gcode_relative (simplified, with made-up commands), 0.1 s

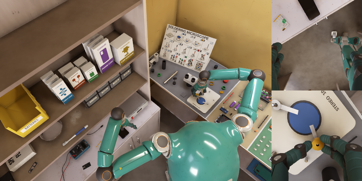R 450 -173 45, 0 2 -100, 16 99 2, 14, tips 0 -17 144, 12 14 146, -12 16 146. L 223 421 205, 0 0 -100, 0 -100 0, 126, tips 0 75 145, 12 -74 147, -12 -74 147. Base. Camera -253 332 1350, 55 -3 -84, -19 -98 -9

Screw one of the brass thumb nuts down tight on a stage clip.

T1 G91 G1 X0.0 Y0.0 Z0.0 A0.0 B0.0 C1.3 S17.3
T1 M100 (thumb) 0.0 -1.5 0.1
T1 M100 (index) 0.0 1.3 0.1
T1 M100 (middle) 0.0 1.2 0.1
